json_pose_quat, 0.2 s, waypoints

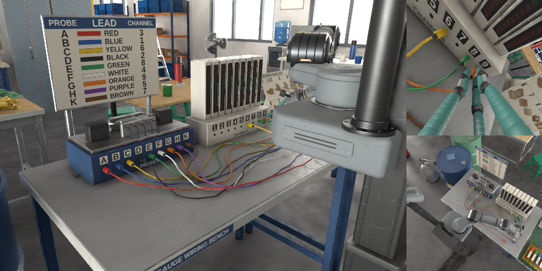R 578 -458 60, 79 3 -61, 61 3 80, 18. Base. Camera -257 768 480, 69 -65 -33, -69 -73 0
{"arm": {"position": [0.578, -0.458, 0.060], "rotation": [0.308, 0.619, 0.648, 0.319], "gripper": 0.018}, "base": [0.000, 0.000, 0.000]}

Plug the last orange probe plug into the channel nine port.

{"arm": {"position": [0.589, -0.458, 0.060], "rotation": [0.310, 0.619, 0.647, 0.319], "gripper": 0.000}}
